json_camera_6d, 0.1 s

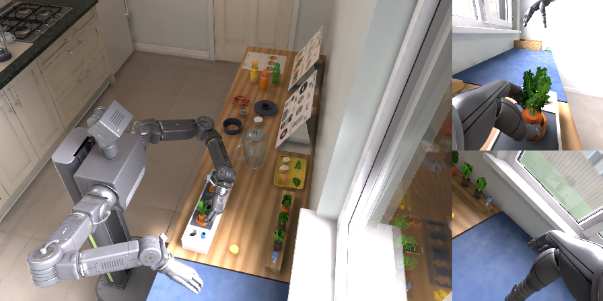R -133 432 1250, 0 70 71, 97 17 -17, 81, tips 13 -10 103, 18 89 104, 3 90 105, -11 90 102, -24 88 86. L -96 280 1618, -67 65 37, -28 -68 68, 36, tips 13 -15 105, 20 -64 105, 5 -64 105, -8 -35 48, -18 -35 43. Base. Camera 2306, 0 -70 -71
{"right": {"position": [-0.133, 0.432, 1.250], "rotation": [0.239, -0.694, 0.679, 0.971, 0.169, -0.169], "gripper": 0.081, "thumb": [0.013, -0.010, 0.103], "index": [0.018, 0.089, 0.104], "middle": [0.003, 0.090, 0.105], "ring": [-0.011, 0.090, 0.102], "little": [-0.024, 0.088, 0.086]}, "left": {"position": [-0.096, 0.280, 1.618], "rotation": [-0.687, -0.352, -0.635, -0.282, -0.676, 0.681], "gripper": 0.036, "thumb": [0.013, -0.015, 0.105], "index": [0.020, -0.064, 0.105], "middle": [0.005, -0.064, 0.105], "ring": [-0.008, -0.035, 0.048], "little": [-0.018, -0.035, 0.043]}, "base": [0.000, 0.000, 0.000]}

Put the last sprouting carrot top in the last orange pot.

{"right": {"position": [-0.133, 0.432, 1.251], "rotation": [0.239, -0.693, 0.681, 0.971, 0.169, -0.169], "gripper": 0.081, "thumb": [0.013, -0.010, 0.103], "index": [0.018, 0.089, 0.104], "middle": [0.003, 0.090, 0.105], "ring": [-0.011, 0.090, 0.102], "little": [-0.024, 0.088, 0.086]}, "left": {"position": [-0.095, 0.279, 1.618], "rotation": [-0.687, -0.352, -0.635, -0.283, -0.676, 0.681], "gripper": 0.041, "thumb": [0.013, -0.012, 0.105], "index": [0.020, -0.066, 0.105], "middle": [0.005, -0.066, 0.105], "ring": [-0.008, -0.034, 0.053], "little": [-0.018, -0.034, 0.046]}, "base": [0.000, 0.000, 0.000]}
